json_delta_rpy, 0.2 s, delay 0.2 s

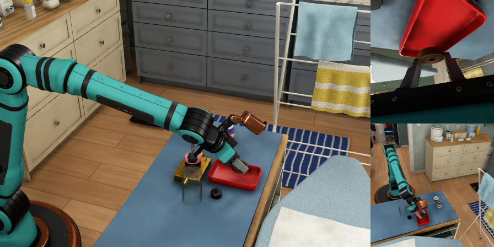R 882 -100 74, 59 25 -77, -39 92 0, 45. Camera 759 -1250 937, -3 85 -53, 100 3 -1

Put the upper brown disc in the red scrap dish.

{"arm": {"position": {"x": 0.2, "y": 0.4, "z": -9.7}, "grip": 0.32}}
